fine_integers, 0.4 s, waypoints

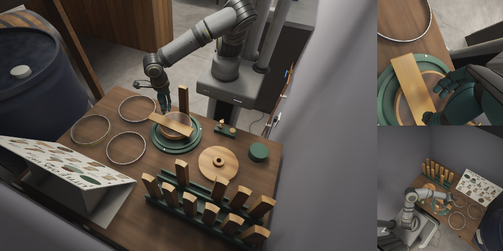R 403 -139 935, 43 30 -85, -86 -17 -49, 33, tips 13 17 104, 20 62 105, 5 63 105. Base. Camera 892 181 1557, -57 -25 -78, -42 91 2
40344,-13922,93549,-20607,16029,-2147,3264,1292,1715,10412,1993,6172,10514,544,6305,10504,0,0,0

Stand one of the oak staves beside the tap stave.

38810,-21255,92525,-19224,8262,-1873,3258,1300,1634,10405,1999,6270,10517,546,6242,10491,-4,5,7
